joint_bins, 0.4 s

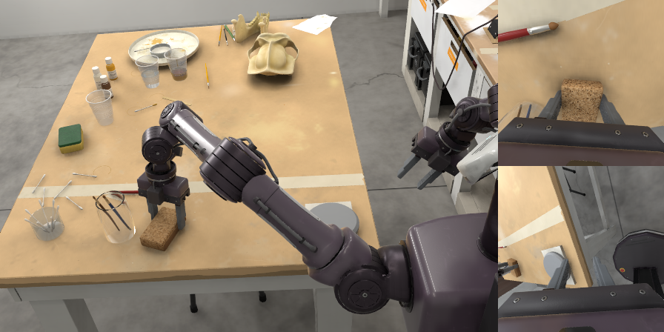R joints 130 30 -91 118 -57 28 -149, 378 67 102, 13 49 -87, -23 -84 -50, 42. L joints -20 136 -17 73 -73 50 58, 368 635 19, -13 5 -99, -37 -93 0, 61. Torso joints 563. Camera -561 350 941, 77 6 -64, 1 -100 -9

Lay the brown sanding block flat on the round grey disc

128 128 128 128 128 128 128 98 125 143 122 116 118 148 112 116 128
